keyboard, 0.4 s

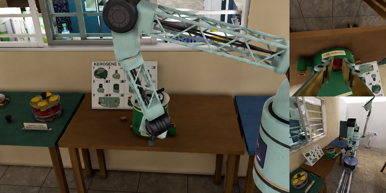R -27 956 1319, -14 63 76, -93 -34 11, 29. Base. Camera 1041, -2 50 87, 100 5 0

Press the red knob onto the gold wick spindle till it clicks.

> z19 B 0 0 0.1
